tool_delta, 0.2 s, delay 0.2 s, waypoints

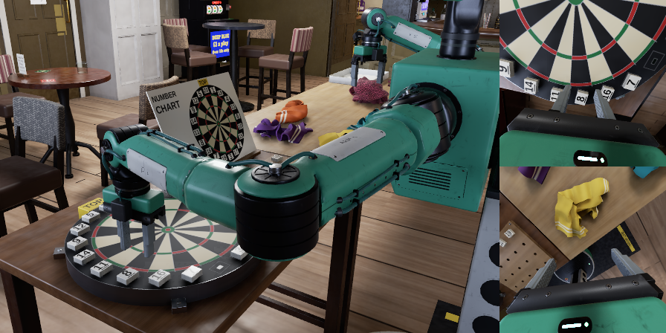R 415 291 1575, 0 100 0, 86 0 50, 110. L -212 474 767, 0 100 0, 90 0 -43, 46. Base. Camera 545, 1 37 93, 100 -2 0

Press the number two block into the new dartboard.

R501500500 L601493496499500466500 B500500500
